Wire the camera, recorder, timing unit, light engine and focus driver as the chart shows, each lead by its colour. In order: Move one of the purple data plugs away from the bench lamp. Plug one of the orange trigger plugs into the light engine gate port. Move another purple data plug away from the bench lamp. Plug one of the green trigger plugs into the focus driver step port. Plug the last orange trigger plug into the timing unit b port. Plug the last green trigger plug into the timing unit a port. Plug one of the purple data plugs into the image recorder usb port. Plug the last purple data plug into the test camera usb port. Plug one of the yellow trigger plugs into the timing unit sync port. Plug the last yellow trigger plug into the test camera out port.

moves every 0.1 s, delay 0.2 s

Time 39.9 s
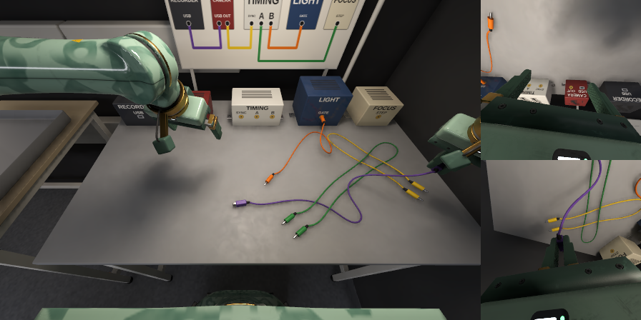C552 R613584307525595519441500581011e640535238 L475579333511591541403500526110e399523292 E500552

R523531467500527500500
R521534468499526500500e499509477 Le501500500
R519535471499524500500
R516531477500519500500
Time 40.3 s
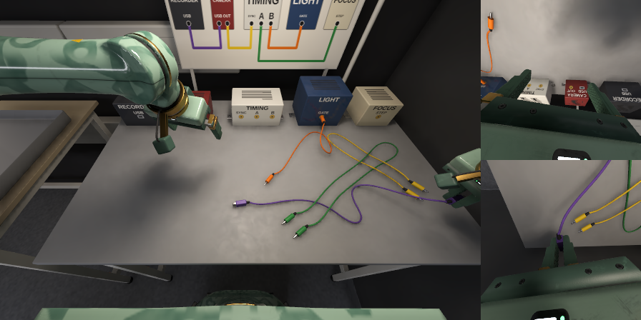C552 R623597293530595507478500597011e641539226 L475579333511591541403500526110e399523292 E500552

R512526482500514500500
R507519488500509500500
R505512492501506500500
hold
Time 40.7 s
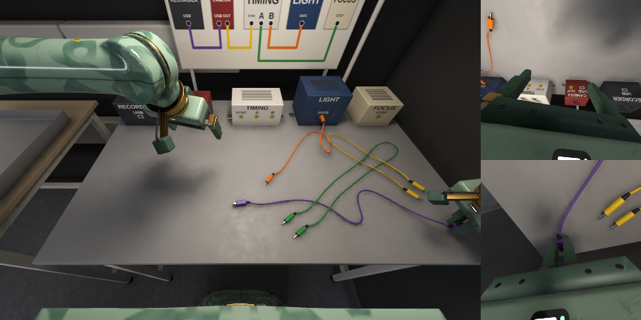C552 R630610284531595498504501600011e640541220 L475578333511591541403500526110e399522292 E500552

hold
hold
R500500500
hold
hold
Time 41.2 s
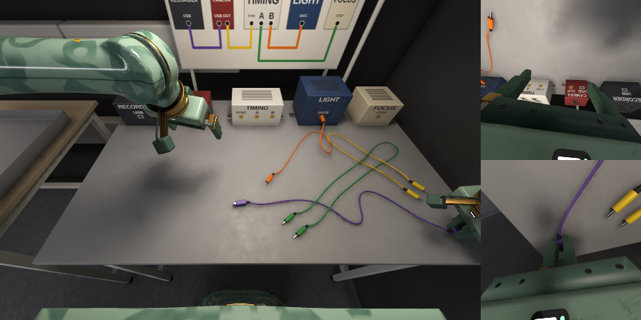C552 R631612282531595498508500600011e640541218 L475578333511591541403500526110e399522292 E500552

R499501500
R499503500
R500504499
R500504499
R500504500
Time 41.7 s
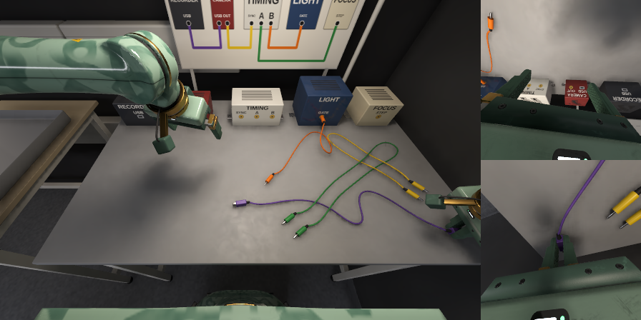C552 R631613282531595497508500600011e640541219 L475578333511591541403500526110e399522292 E500552

R500504500
R500500500
hold
hold
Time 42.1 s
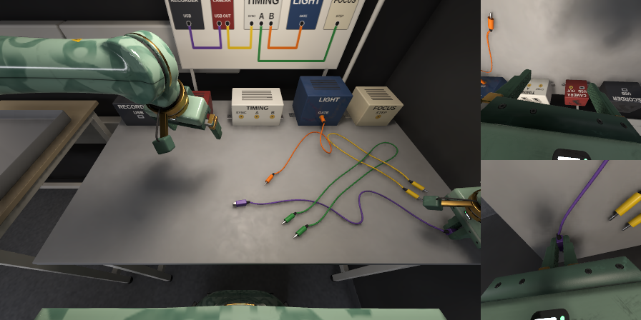C552 R631615282531595498508500600011e640541220 L475578333511591541403500526110e399522292 E500552

hold
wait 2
R500500499500500500521
hold
hold
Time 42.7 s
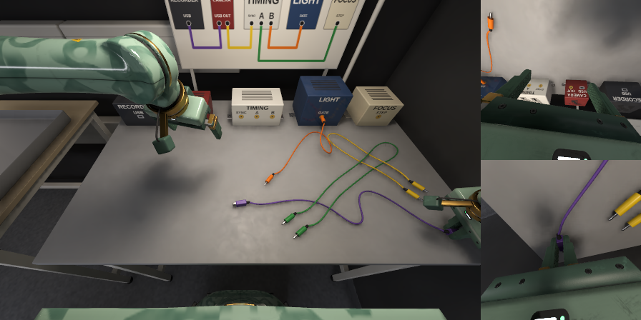C552 R631614282531595498508500600011e640541219 L475578333511591541403500526110e399522292 E500552

hold
R500498500
R498491500
R495482500
